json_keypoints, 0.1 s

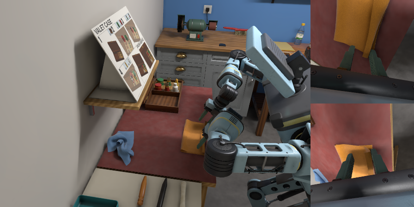R 466 -155 30, 46 4 -88, -88 -7 -47, 40. L 451 74 32, 46 4 -88, -88 -7 -47, 34. Base. Camera 445 997 818, 22 -83 -52, -97 -26 2
{"right": {"points": [409.9, -159.6, 136.4, 492.3, -153.3, 44.3, 439.0, -157.5, 16.2]}, "left": {"points": [394.9, 68.7, 138.2, 426.7, 71.7, 19.4, 474.7, 75.4, 44.8]}, "base": [0.0, 0.0, 0.000]}

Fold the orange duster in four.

{"right": {"points": [396.2, -162.2, 159.5, 478.0, -155.2, 67.0, 424.7, -160.5, 39.1]}, "left": {"points": [380.4, 73.1, 161.0, 412.2, 75.9, 42.1, 460.1, 80.0, 67.5]}, "base": [0.1, 0.0, 0.000]}
